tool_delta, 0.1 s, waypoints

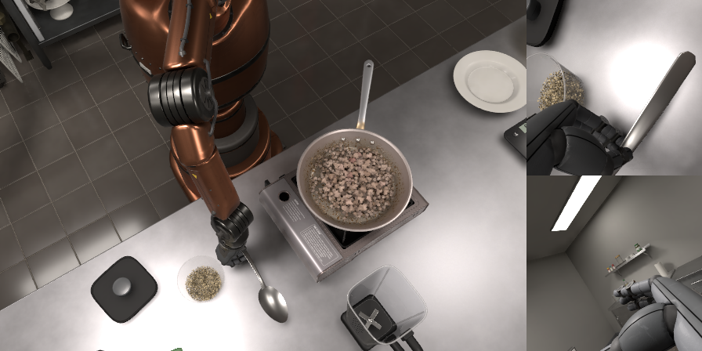R -723 790 687, 59 -4 -81, -79 -23 -56, 81, tips 13 -10 103, 18 89 104, 3 90 105, -11 90 102. L -85 1165 374, 48 86 20, 75 -52 41, 0, tips 13 -33 103, 17 -44 104, 4 -44 104, -10 -44 102. Camera 1190, -2 89 45, 100 2 0

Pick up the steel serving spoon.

R500500500 L501498501500500500500t500502500i499499500m500498500r500499500
